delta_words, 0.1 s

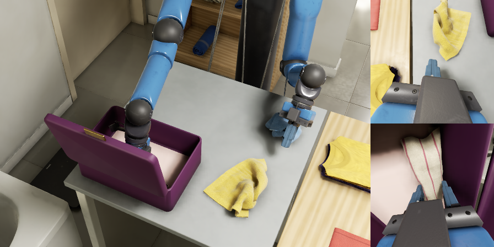R -166 1181 866, -14 95 -28, -43 -31 -85, 48. L 313 1136 953, -32 77 -55, -79 11 61, 0. Base. Camera 1225, 0 74 67, 100 0 0

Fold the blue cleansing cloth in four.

R right 0 L open 1 B500500500
